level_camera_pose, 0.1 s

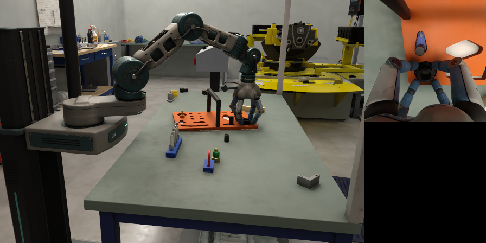R 268 401 1317, 1 100 1, 64 -2 77, 52, tips 0 -35 157, 36 0 157, 0 36 158, -35 0 157. Base. Camera 436, 0 30 95, 100 0 0
R567600579501600501564498577052t500500500i500500500m500500500r500500500 B500500500

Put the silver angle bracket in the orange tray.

R567600579501600501564498577055t500499500i503500500m500503500r497500500
